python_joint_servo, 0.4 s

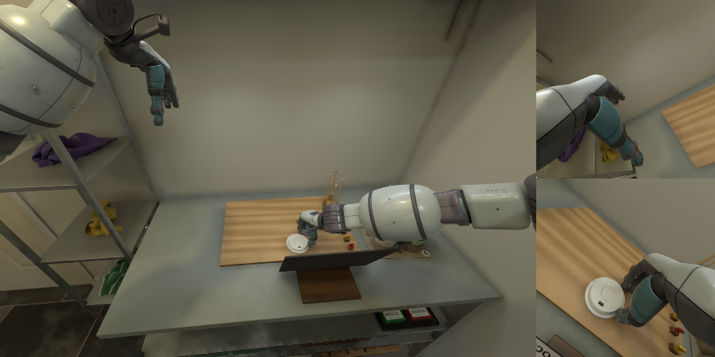R joints 94 51 -118 103 31 -40 79, 686 -237 41, 1 0 -100, 99 14 1, 47, tips 21 24 153, 34 92 155, 9 92 155. L joints 91 39 -46 100 56 -103 43, 743 196 562, 0 0 -100, -100 0 0, 119, tips 22 14 152, 30 -130 154, 6 -130 154. Torso joints 550. Base. Camera 141 -10 746, 81 -10 -58, -12 -99 0
right.servo_j([1.632, 0.894, -2.065, 1.792, 0.537, -0.704, 1.385])
right.gripper.move(0.047)
right.move_thumb(0.021, 0.024, 0.153)
right.move_index(0.034, 0.092, 0.155)
right.move_middle(0.009, 0.092, 0.155)
left.servo_j([1.582, 0.678, -0.809, 1.747, 0.977, -1.805, 0.749])
left.gripper.move(0.119)
left.move_thumb(0.022, 0.014, 0.152)
left.move_index(0.030, -0.130, 0.154)
left.move_middle(0.006, -0.130, 0.154)
torso.move(0.550)
base.move(0.000, 0.000, 0.000)

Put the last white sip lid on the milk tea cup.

right.servo_j([1.601, 0.756, -2.023, 1.790, 0.523, -0.820, 1.469])
right.move_thumb(0.022, 0.024, 0.153)
left.servo_j([1.581, 0.678, -0.809, 1.746, 0.977, -1.803, 0.748])
